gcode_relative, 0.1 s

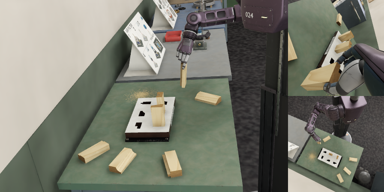R 130 -402 1006, 19 -20 -96, 73 68 1, 26, tips 12 12 104, 13 64 105, 6 38 54, -8 36 48, -19 35 44. Base. Camera 969 761 1565, -42 -80 -44, -85 51 -12

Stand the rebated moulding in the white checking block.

G91 G1 X23.2 Y9.4 Z12.9 A-0.2 B-0.3 C0.4 S11.3
